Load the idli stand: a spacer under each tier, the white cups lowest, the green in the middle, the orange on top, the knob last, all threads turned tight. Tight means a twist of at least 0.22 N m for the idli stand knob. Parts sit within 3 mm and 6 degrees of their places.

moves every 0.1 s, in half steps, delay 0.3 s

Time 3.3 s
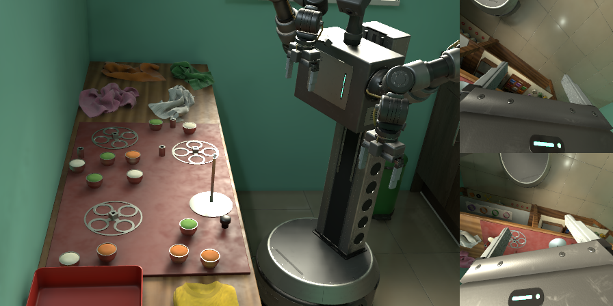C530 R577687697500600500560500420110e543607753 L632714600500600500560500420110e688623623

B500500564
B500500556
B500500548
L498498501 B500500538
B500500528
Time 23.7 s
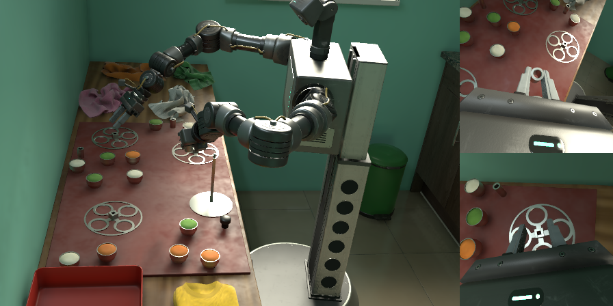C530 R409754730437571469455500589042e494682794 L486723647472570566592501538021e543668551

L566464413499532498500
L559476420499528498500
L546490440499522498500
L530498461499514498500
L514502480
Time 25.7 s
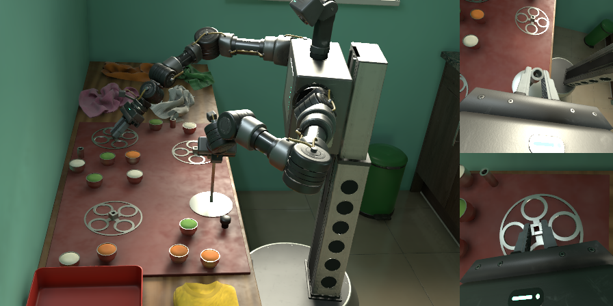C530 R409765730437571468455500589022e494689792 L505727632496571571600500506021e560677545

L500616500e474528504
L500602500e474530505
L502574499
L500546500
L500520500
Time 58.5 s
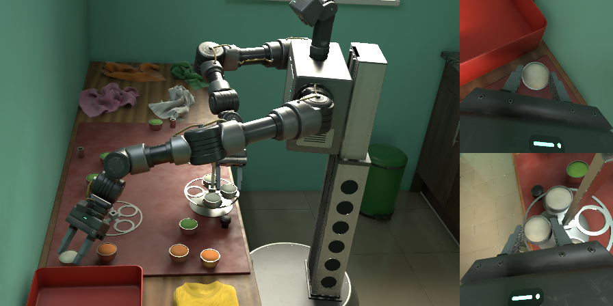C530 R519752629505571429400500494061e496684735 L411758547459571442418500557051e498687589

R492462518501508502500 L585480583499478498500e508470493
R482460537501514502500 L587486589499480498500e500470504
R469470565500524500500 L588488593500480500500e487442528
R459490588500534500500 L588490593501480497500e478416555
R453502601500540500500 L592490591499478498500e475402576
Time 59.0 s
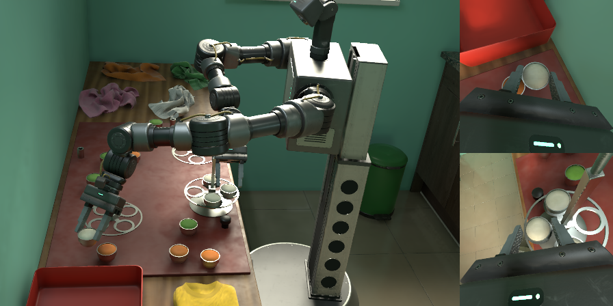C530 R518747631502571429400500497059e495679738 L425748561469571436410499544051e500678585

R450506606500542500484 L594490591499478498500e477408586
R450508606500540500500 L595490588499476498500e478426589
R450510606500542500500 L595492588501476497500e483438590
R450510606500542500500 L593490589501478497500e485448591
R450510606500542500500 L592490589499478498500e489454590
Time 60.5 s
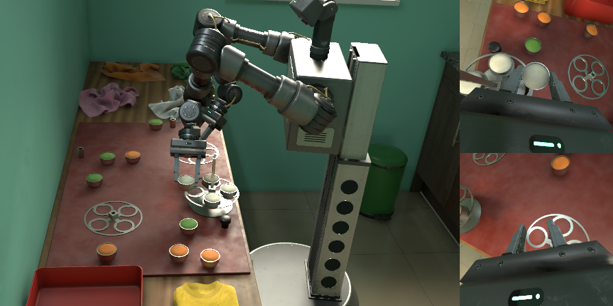C530 R484749705442570459443500582043e493664778 L488741624502571429400500497051e496639644

R453508612502542499500e511478530 L503500501
R454508611500542500500e512484536
R454508611500542500500
R455508613500542500500
R460508605502538499500
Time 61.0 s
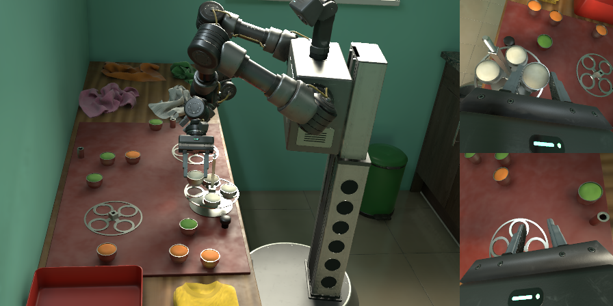C530 R474751730432571479470500596043e495661785 L492741628505571429400500494051e496640646

R465506594502534499500e511518547
R474504567502526499500e508518538
R483504545500518500500e505516526
R491500522e502508512
Re501502502
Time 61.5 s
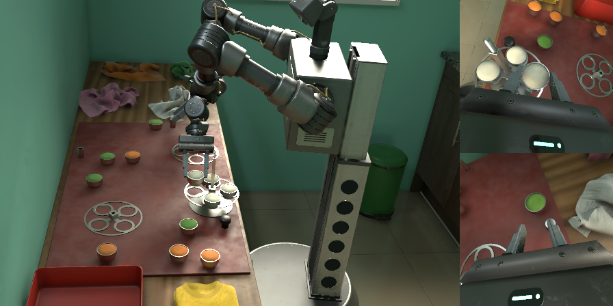C530 R463753757429571504505500600043e498662799 L492741628505571429400500494051e496639646

hold
hold
R499510498 L500512500
R499522498 L500524500501500502500
R499538498 L500536500
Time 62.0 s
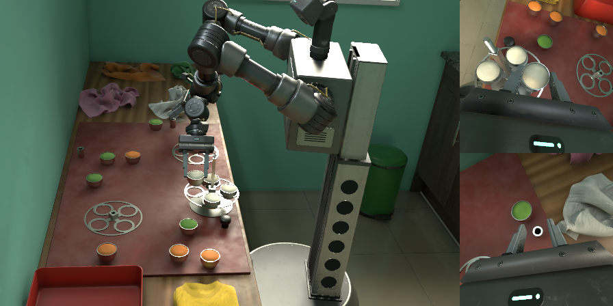C530 R462754761430571507511500599043e499663801 L492741628505571429400500494051e496639646

R499546498 L500538500
R502544499 L502534499
R500530500501500502470 L500528500
R502514499 L500522500
R502506499500500500500 L500518500
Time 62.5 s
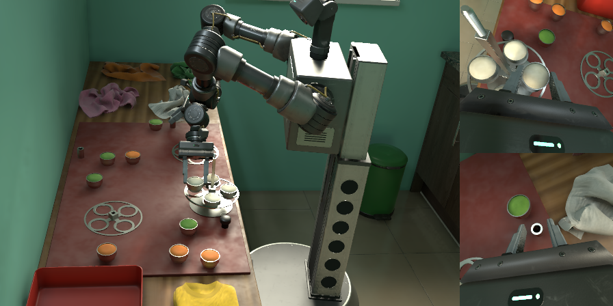C530 R462761761430571507511500599043e498669801 L492748628504571429400500494051e493645647

L500512500
hold
hold
hold
hold
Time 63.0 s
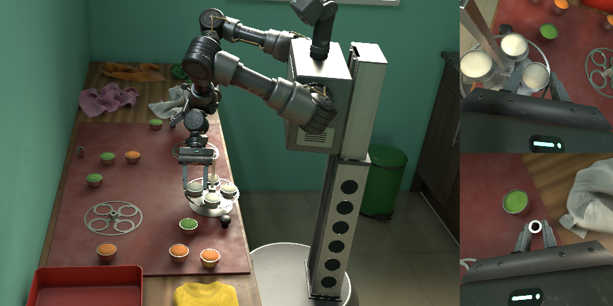C530 R462764761429570507511500599022e497673801 L492752628504571429400500494051e491650648

hold
L502498499500500500510
L502498499500500500508
L500500500
hold
R499494498500498500500 L500500500
R501480497500494500500
R504458488500486500500e518482536 L500492500
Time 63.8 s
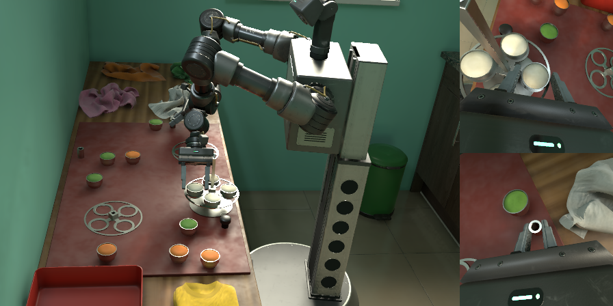C530 R462764761429570507511500599022e497673801 L492752628504571430400499494059e491650647

R508434471500476500500e524476547 L500480500
R516426445500468500500e520464529 L497466497500504500500
R523432414500462500500e505456492 L489456493500512500500
R532448392500460500500e491462460 L479462489500520500500
R535458378500460500500 L466478485500530500500
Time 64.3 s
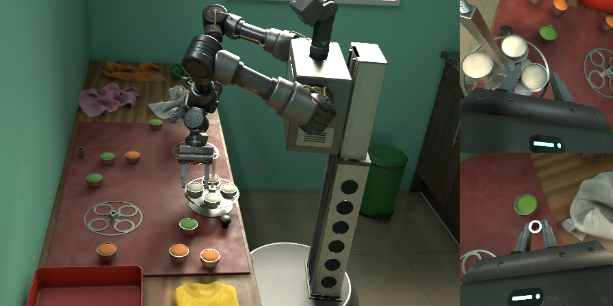C530 R463753756429571497496500600022e501668808 L491749628504571429400500494059e492647647

R536464375500462500500 L457494482500538500500
R537466377500462500500 L454502481500542500500e503492492
R539464378500462500500 L454502479500544500500e501496485
R540464380498462501500 L454502481500544500500e498502471
R539464378498462501500 L454502481500544500483e494508455
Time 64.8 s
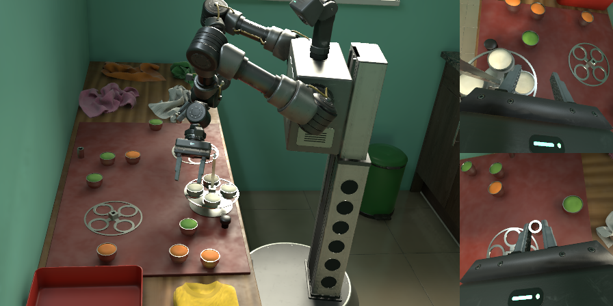C530 R471743728434571476465499594022e497660794 L483744624486571431402500519059e495641645

R539466378499462498500 L452504482500544500500e495510448
R539464378499462498500 L452502482500544500500e497510441
R540464380500462500500 L453502484501544502500e499510434
R541464382498462501500 L456502485501544502500e502510426
R541464382498462501500 L456502485501544502500e508510418
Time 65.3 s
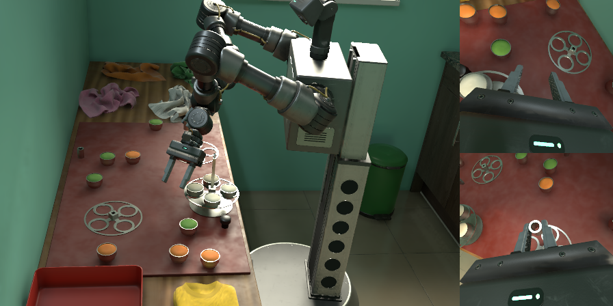C530 R480734699445571456437500578022e495656780 L472745620463571440415500553042e494642634

R541464382499462498500 L456502485500544500500e514510407
R541464382500462500500 L456502485500544500500e522514393
R541464382500462500500 L456504487500544500500e530530369
R543464381498462501500 L456504487500544500500e542552341
R543462381498462501500 L456502487502544499500e560570330
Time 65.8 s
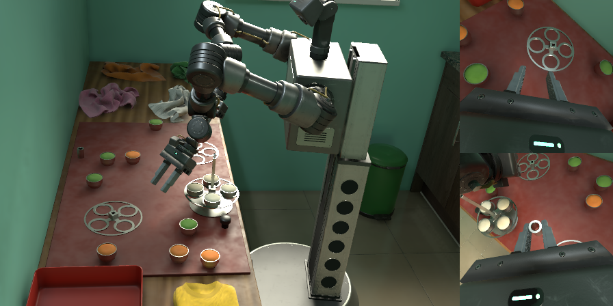C530 R490726670461571441416500555022e495655765 L461745616444571458440500580042e496645614

R543464381500462500500 L458502484501544502500e576582332
R540466386500464500500 L458502486501544502500e586592348
R540466395500466500500 L458502486501546502500e591596367
R532472415498472501500 L458500486500546500500e593586390
R522480440497480499500 L461500487501546502500e579560421
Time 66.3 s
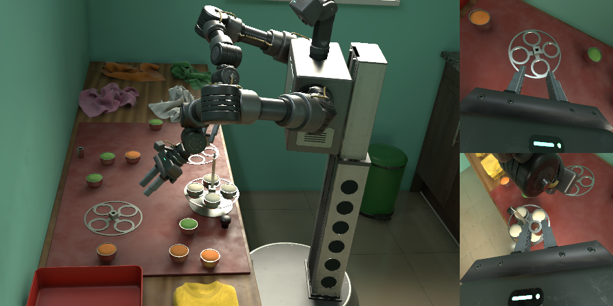C530 R499718644479571433404500529022e496655751 L452746613433571478469500595042e506656584

R511488468497490499500 L460500490503546501500
L459500492503546501500
L460500491503546501500
L462502491501546502500
L464502490501546502500
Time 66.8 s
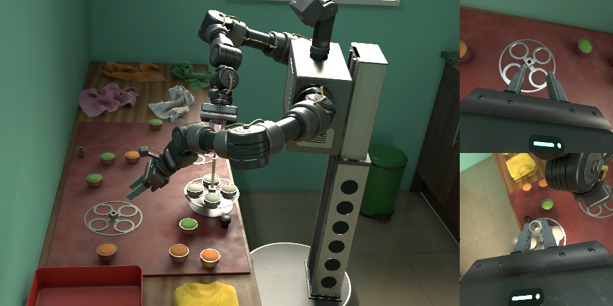C530 R505713628492571430401500511022e500655738 L441747609430571506508500600042e527674559

R500500500 L464504490502544499500
L469508492502544499500
L475512497500544500500
L484520497500542500500
L491524499500540500500
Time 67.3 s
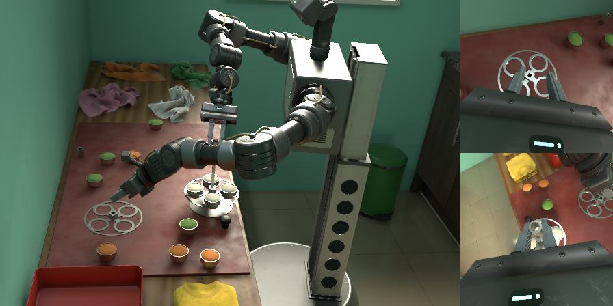C530 R505713628492571430401500512022e500655738 L432748606437571531544500590042e528677558

L496524501500532500500
L501520502500524500500
L501512502500514500500
hold
hold
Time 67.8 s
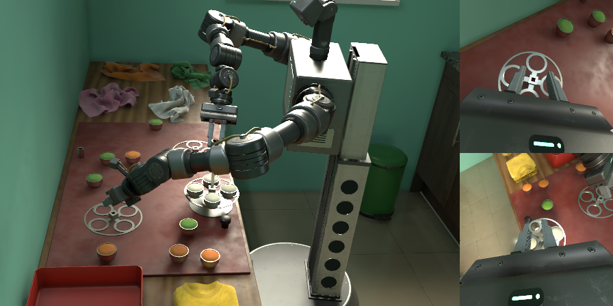C530 R505713628492571430401500512022e500655738 L430753606449571548569500573042e524680561

hold
R501510502 L500510500
R501522504500498500500 L500522500
R501536504 L500540500e491512504
R501544502 L500548500
R500554500 L501546502
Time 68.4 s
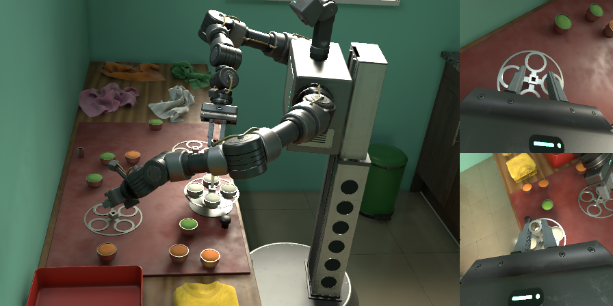C530 R505714628492571430401500512022e499656738 L430755606450571550570500571042e523681561

R500566500 L501536502501500502470
R501584502 L500518500
R501596502 L500508500500498500500
R501592502
R500576500e497546493 L500498500
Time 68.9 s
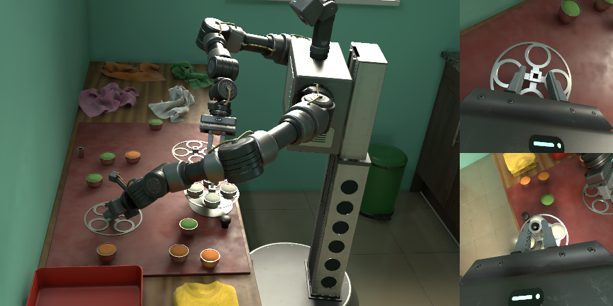C530 R505725628493571430401500511022e498663737 L430764606450571550571500571042e521685563

R500554500e499534492
R501536502
R499516503
hold
hold
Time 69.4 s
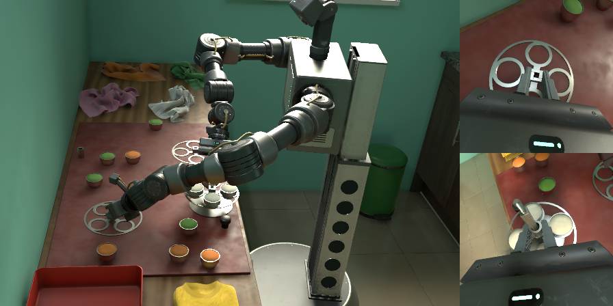C530 R505746628493570429401500511022e496678736 L430765606449571550570500572022e521685562

R500500500501500502514 L501488502500504500500
L501472504500506500500
L506444504500510500500
R501496502 L517426506500516500500
R502486506 L540410515500522500500
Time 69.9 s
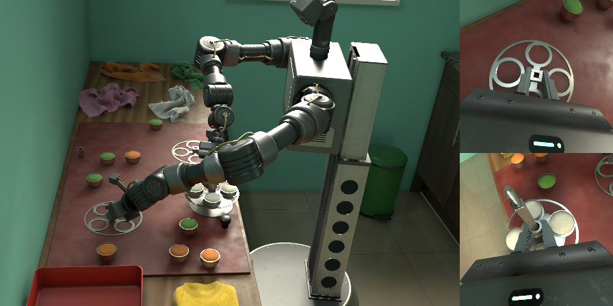C530 R505747628492571430401500511024e496679735 L430764606450571550571500570022e521684562

R504476511 L565412525500524500500
R505472535 L582416529500524500500
R504474561500502500500 L587422533500524500500
R491482589500510500500 L590422534500524500500
R475490604499520498500 L588422535500524500500
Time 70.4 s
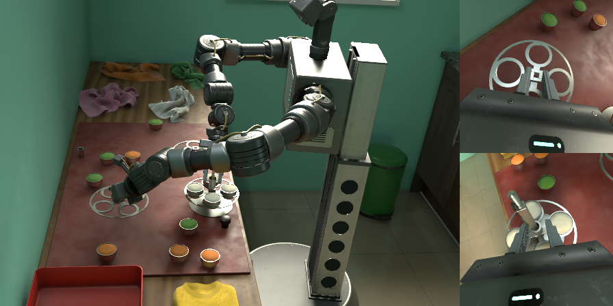C530 R505744630492571430401499511036e495676738 L438746609458571557580500559022e529674557

R458502610499530498500 L590424534500524500500
R447508608500534500537e489488585 L589424533502526499500
R440512608502538499500 L591424532502526499500
R438512607502538499500 L591426532500526500500
R438512609500540500500 L596432534500524500500
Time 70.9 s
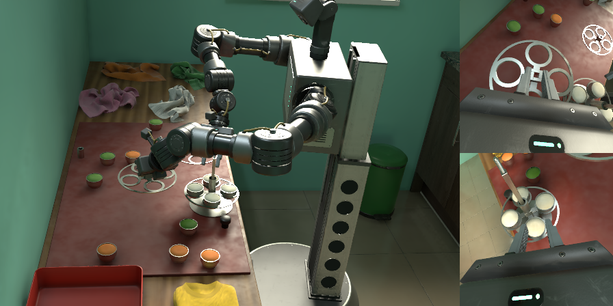C530 R501741649484570431402500522036e492673754 L457730616468571563589501545022e540670552

R439514611501540502500 L600442537499526498500
R439514611500538500500 L606466537501526497500
R438512609500538500500e508488566 L610490537500526500500
R440512608500538500500e510486560 L605508535500522500500
R440512608503540501500e512492560 L594510533500520500500
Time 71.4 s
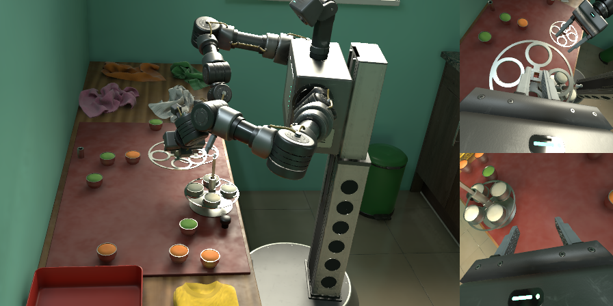C530 R485745678461571441416500554073e491672777 L482712624483571568597500524022e552670548

R441512610502540499500e513502562 L569508523501514497500
R439512611500540500500e513500557 L545506517501510497500
R439514611500538500500e518494559 L522504509
R441512610501538502500
R442512612501540502500
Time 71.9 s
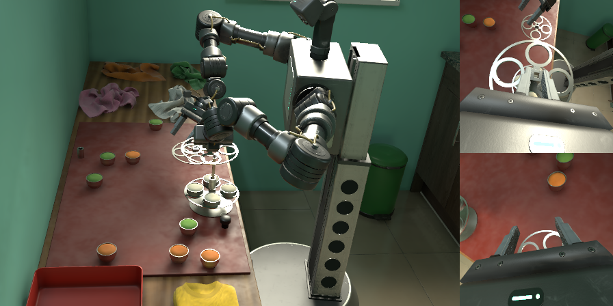C530 R471747704445571456438500578073e494671793 L503713631494571570600500508022e560674545

R444512611500540500500
R444514613502538499500
R444512611500538500500
R447510603500536500500e515502535
R455510590500532500500e511498524
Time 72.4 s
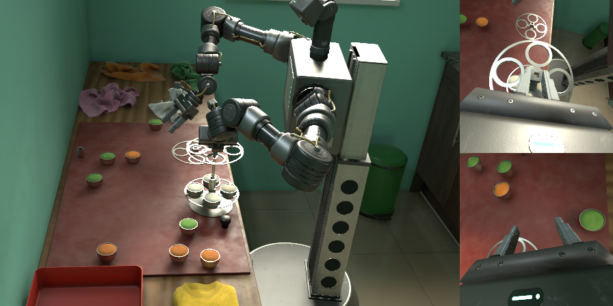C530 R457751731433571476466500594073e499672806 L505714632495571571600500507022e560675545

R468506568502524499500
R480504544500516500500
R489502521
L500498500
R501500502
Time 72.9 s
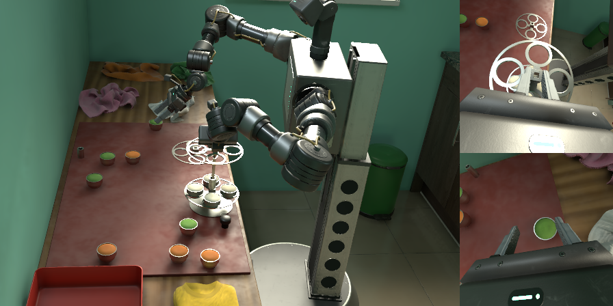C530 R446753753430571494491500600073e502672812 L505714632495571571600500507022e560675545

hold
hold
hold
R500514500 L500510500
R499530498 L499524498
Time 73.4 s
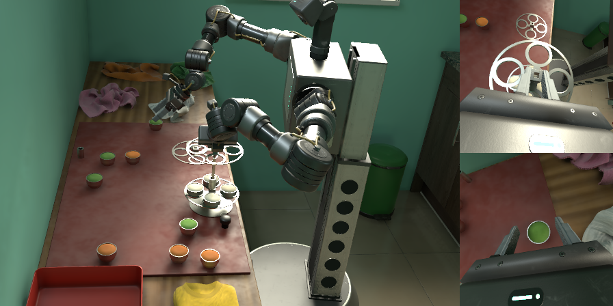C530 R445753755430571495493500600073e503672813 L505714632495571571600500507022e560675545

R500540500 L499538498
R499538498501500502470 L500544500
R500524500 L502556499
R502510499500500500500 L502566499
L500576500503500501500
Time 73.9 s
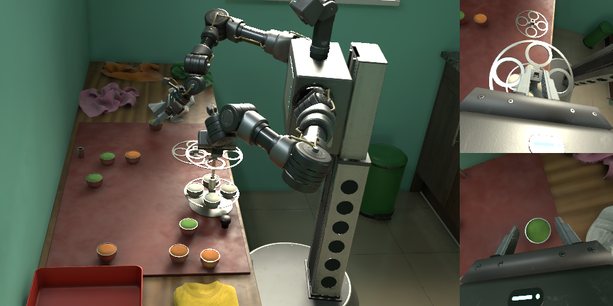C530 R445760754429571495493500600073e502677813 L505720632495571571600500507022e560676545

L500574500
R500500500 L500558500500500500500
L500536500
L500516500
hold
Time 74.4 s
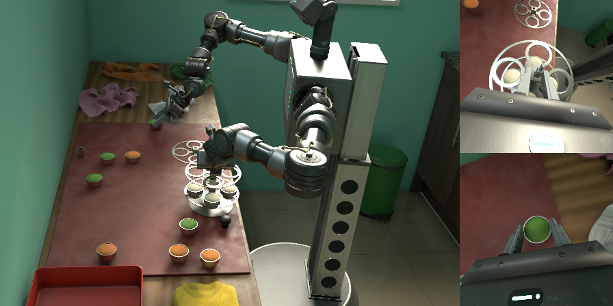C530 R445761754429571495493500600051e502678813 L505736632495570571600500507022e560680545

hold
hold
R500486500500496500500 L501498502500500500513
R502472495500492500500
R508448482500482500500
R518434463500472500500e515454516 L500496500
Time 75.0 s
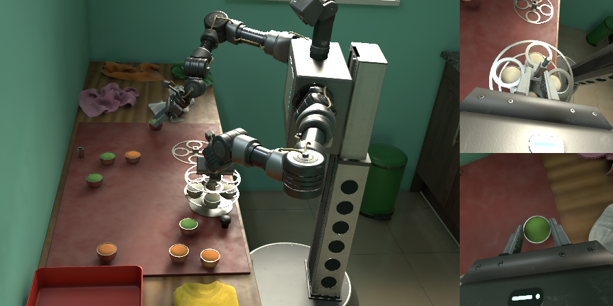C530 R445761754430571495492500600051e502678813 L505739632496570571600500507022e559680545

R532436437500464500500e507454502 L500488500
R543450411500462500500e495464481 L500472500
R551468393500462500500e483476461 L500442500
R555474385500462500500 L496418501500498500500
R559478386500464500500 L483406511500494500500
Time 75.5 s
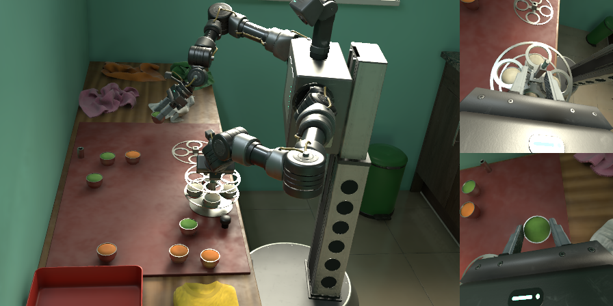C530 R450749746432571481473500596051e504670815 L505737632496570571600500506035e559680545

R558476388500464500500 L465418522500490500500e474458510
R558478388499464498500 L437448537500482500500
R558480386499462498500 L413484548500474500538
R558480386500462500500e482488434 L402518556500468500500
R558478386498462501500e483488434 L396536559500466500500
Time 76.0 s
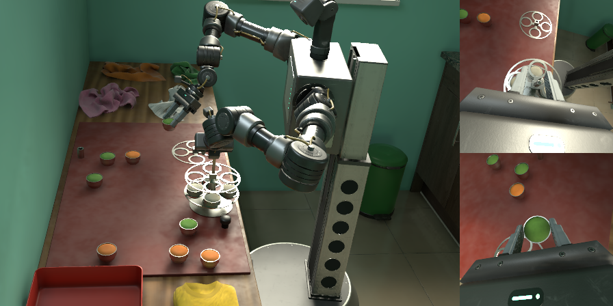C530 R464742716442571460443499582051e498665801 L499718635491570570599500513035e555673546

R558476388498464501500 L396546559501466502500
R560476387499464498500 L394546559501466502500
R560478392500464500500 L396548559501466502500
R562478391500464500500 L396546559501466502500e404498564
R562478391500464500500 L398548558501466502500e405504572
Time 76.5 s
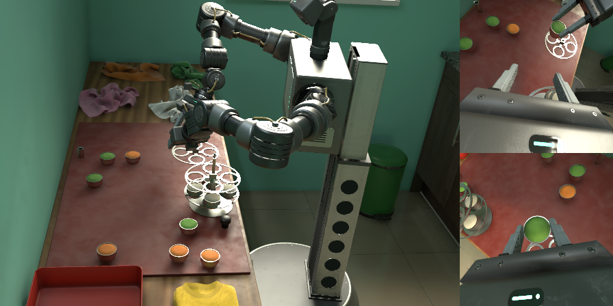C530 R478737688457571444421499561051e494662784 L474725649473571565592500539073e533666556

R562478391499464498500 L397546556500466500500e411506574
R561476389497462499500 L397548556500466500500e411514583
R560478392498464501500 L395548557501464502500e414518590
R556478400500466500500 L398548558501464502500
R551482410500470500500 L397548556500466500500
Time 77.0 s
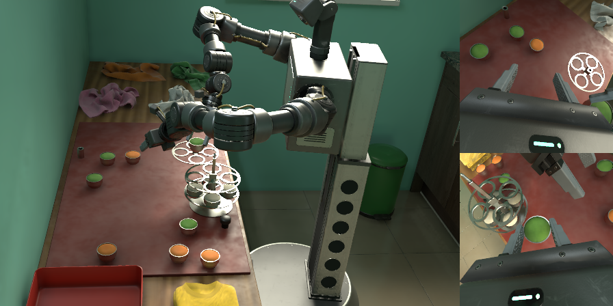C530 R493732662476571434406500534051e493661765 L449736663456571556578500562073e511667574

R539484434500476500500 L397548556498466501500
R525490459498486501500 L399548555498466501500
R510494481498494501500 L405544553498468501500
R504498494 L415540547500472500500
L436530535501478502500
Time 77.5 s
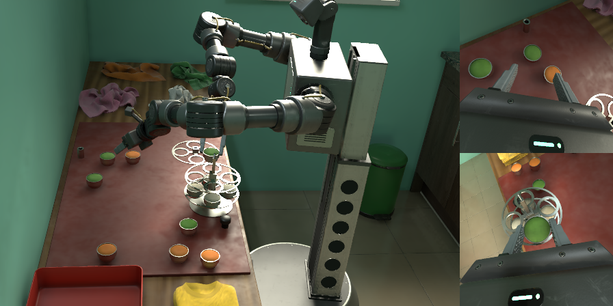C530 R503728642491571430401500512051e495661749 L425747677443571541558500581073e493673598

L461522521501484502500
L482512509
L494506502
hold
hold
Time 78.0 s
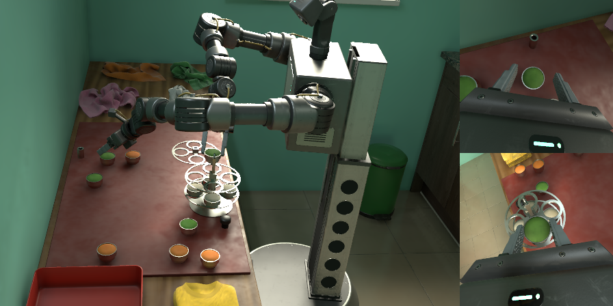C530 R504728642492571430401499512051e495661748 L411753685437570532544500590073e487679615

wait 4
L499516498
L499530498e497512508
Re502492499 L501542497e497520510
L500536500e496520506
L502524499e499516503
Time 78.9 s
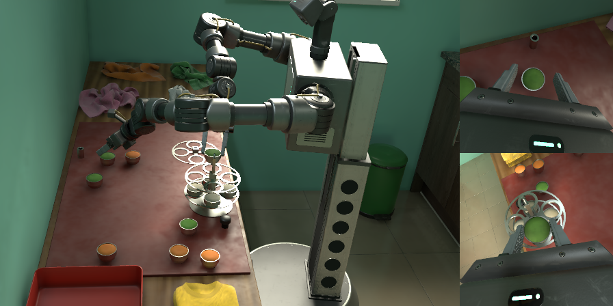C530 R504728642491571430401499512051e495661749 L411755684436570531544500590073e487681615

L501508502500500500500e498510501
Le498502501
L500498500500500500470
L502504499
hold
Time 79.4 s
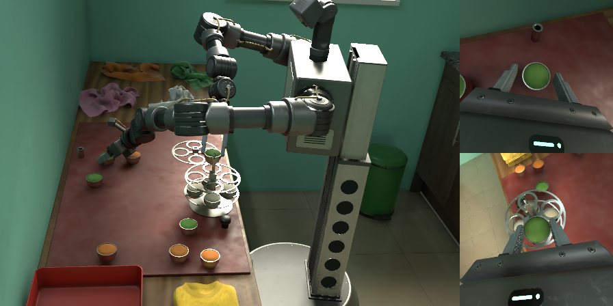C530 R504727642491571430401499512051e495660748 L411761684436571531544500590073e487684616

hold
hold
hold
hold
hold
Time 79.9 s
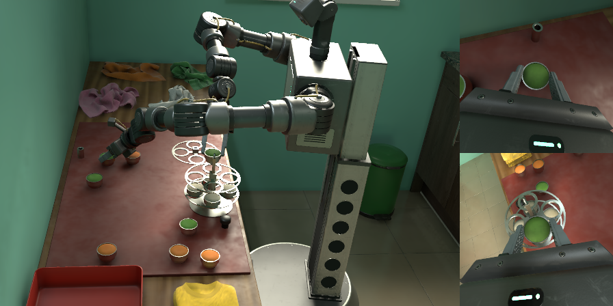C530 R504728642491571430401499512051e495661748 L411761684436571531544500590051e487684616

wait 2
L500496500
L500486500500502500500
L502470499500506500500
L511444496500512500500
L521422488500518500500
L542416469500522500500
L562426449500526500500
L580446434500526500500
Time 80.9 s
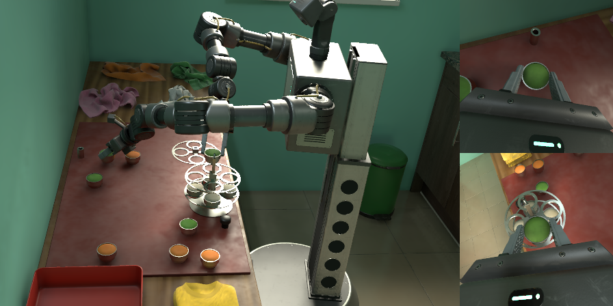C530 R504728642491571430401500512051e495660748 L411756684438571534547500588051e487681614

L588466426500526500500
L591480425499524498500e564478397
L592482422499524498500
L592482422499522498500
L594484422500522500500
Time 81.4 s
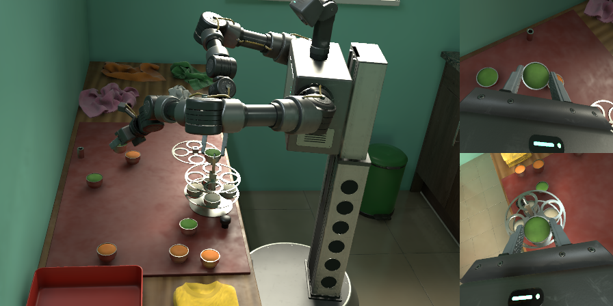C530 R504728641491571430401499512051e495660748 L428740670446570546565500576051e500669587

L594482422500522500500
L594484420499524498500
L592482422499524498500
L592482422500524500500e604508431
L594482422500522500500
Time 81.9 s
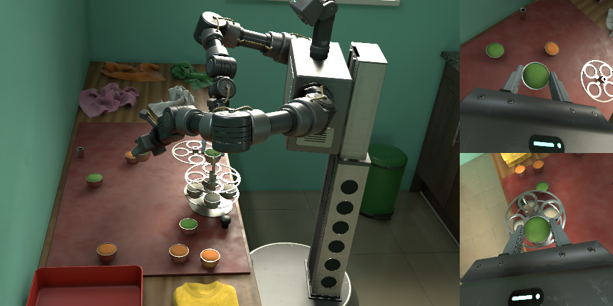C530 R504728642491571430401500512051e495660748 L448736653454570554577501564051e516668568

L594482420499522498500
L594484420499522498500
L595484423501524497500
L602484431501524497500
L607484444500524500500
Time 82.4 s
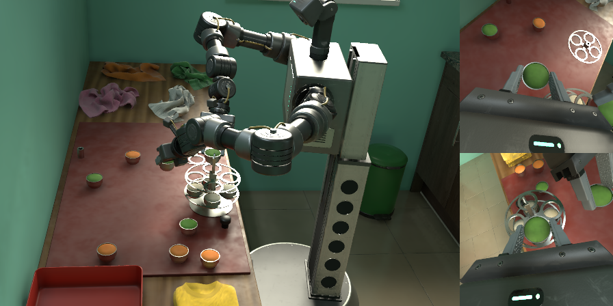C530 R504728642491571430401499512051e495660748 L472731632466571562588501547051e547673549

L608488463500524500500
L601492479499522498500
L576496493499516498500
L551498498499510498500
L524498502
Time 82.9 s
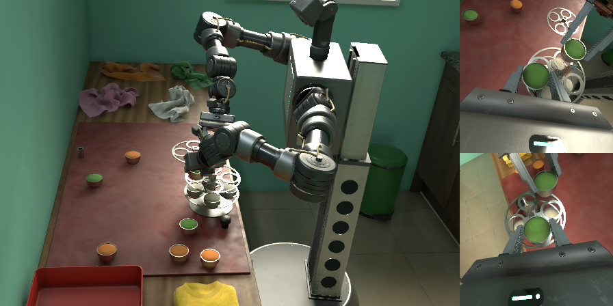C530 R504728641491571430401499512051e495660748 L497728619478570568596501530051e569684543

L509498501
hold
hold
R501510502 L501512502
R503522501499498498500 L501524502
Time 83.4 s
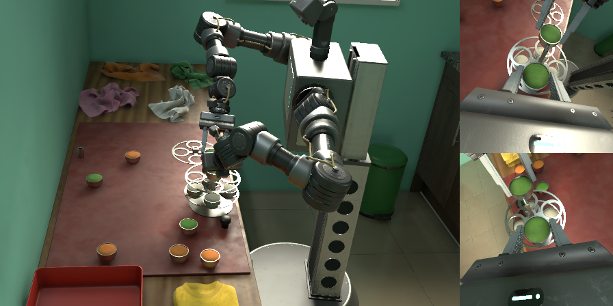C530 R504728642491571430401499512051e495660748 L505727618483571569597500524051e574687543

R503532501 L501534502
R501534502 L500536500
R499530503 L500534500
R501526502 L502528499
R501522502 L500522500
R500518500 L500518500
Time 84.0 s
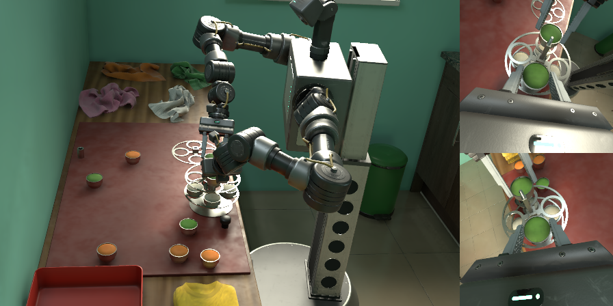C530 R504734642493571430401500511051e494666748 L506734618483571569597500524051e574688543

R500510500 L500512500
hold
hold
hold
hold
